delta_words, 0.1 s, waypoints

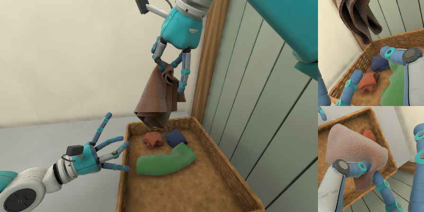R 20 56 314, -28 85 45, 85 0 53, 3, tips 0 -9 121, 76 0 122, 0 7 118, -75 0 122. L -116 273 261, 79 -2 62, 58 -33 -75, 40, tips 0 26 123, 96 0 109, 0 -27 124, -96 0 109. Base. Head 9 29. Camera 512, 0 48 88, 100 0 0

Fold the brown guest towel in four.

R right 0 tipaway 0 close 3t500519487i500500500m500478482r500500500 L right 26 down 10 away 26 tipaway 2 ccw 7 tipright 14 close 1t500500500i500500500m500502500r501500501 B500500500 E500501
